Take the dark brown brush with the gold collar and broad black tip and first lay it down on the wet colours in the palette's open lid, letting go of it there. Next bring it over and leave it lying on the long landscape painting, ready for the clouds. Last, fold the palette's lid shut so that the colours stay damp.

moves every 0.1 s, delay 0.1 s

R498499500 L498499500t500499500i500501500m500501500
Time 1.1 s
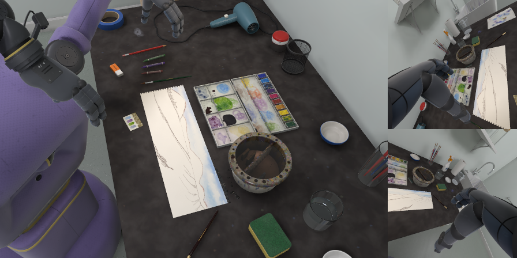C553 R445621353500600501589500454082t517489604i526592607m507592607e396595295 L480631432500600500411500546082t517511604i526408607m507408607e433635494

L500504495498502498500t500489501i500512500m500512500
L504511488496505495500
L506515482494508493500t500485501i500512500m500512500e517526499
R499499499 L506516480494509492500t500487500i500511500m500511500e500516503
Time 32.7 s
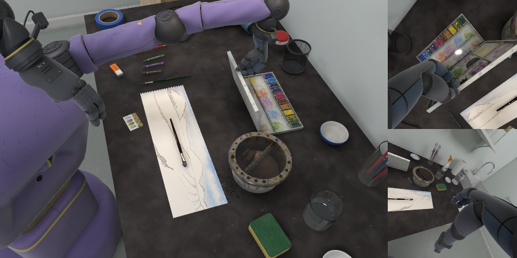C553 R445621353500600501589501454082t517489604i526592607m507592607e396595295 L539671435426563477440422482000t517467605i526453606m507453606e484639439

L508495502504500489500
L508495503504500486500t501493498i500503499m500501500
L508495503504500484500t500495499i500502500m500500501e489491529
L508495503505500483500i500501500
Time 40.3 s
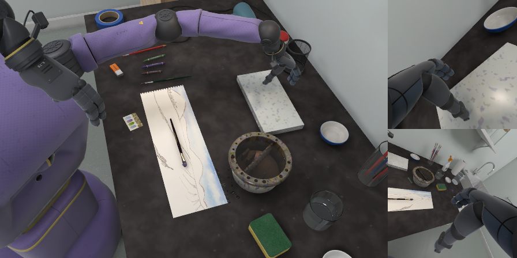C553 R445621353500600501589501454082t517489604i526592607m507592607e396595295 L571689444489599497404488475080t517507605i526412607m507412607e479644456

L475466494501500494500e481485529
L475468493502500495500
L478472494501500495500
L482478495501500496500
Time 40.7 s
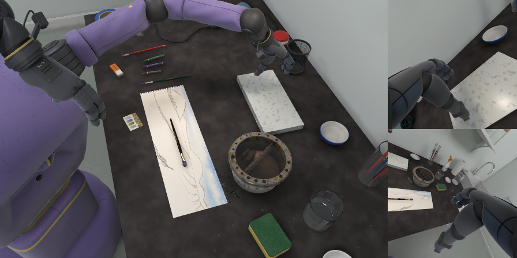C553 R445621353500600501589501454082t517489604i526592607m507592607e396595295 L561676441498600499403498474080t517507605i526412607m507412607e471640468

L487483497501500497500
L493490498
L497496499
hold
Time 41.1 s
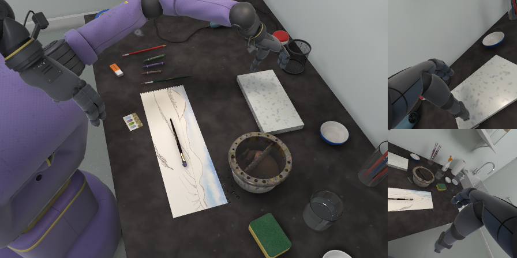C553 R445621353500600501589501454082t517489604i526592607m507592607e396595295 L558672441500600500403500474080t517507605i526412607m507412607e469639470

hold
hold
hold
L499497499
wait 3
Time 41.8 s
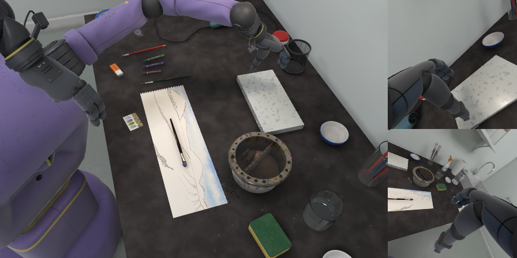C553 R445621353500600501589501454082t517489604i526592607m507592607e396595295 L559672440500600500403500474080t517507605i526412607m507412607e469639470

done
